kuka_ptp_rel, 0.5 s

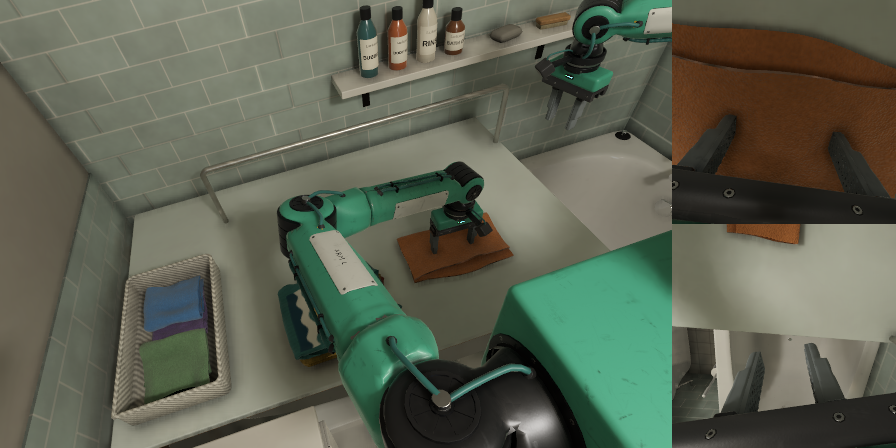R joints 122 51 -121 103 -72 81 -59, 581 -303 285, 1 0 -100, 97 25 1, 39. L joints 77 10 -102 87 78 -76 77, 539 -49 20, -1 0 -100, 6 100 0, 88. Torso joints 695. Base. Camera 5 320 820, 66 -10 -74, -29 -95 -13

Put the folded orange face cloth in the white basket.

R: PTP_REL {A1 -0.02, A2 -0.03, A3 0.00, A4 -0.05, A5 0.01, A6 0.00, A7 -0.02}
L: PTP_REL {A1 -0.21, A2 -0.08, A3 -0.07, A4 -0.23, A5 -0.13, A6 0.12, A7 -0.09}
L: GRIP(76.7)
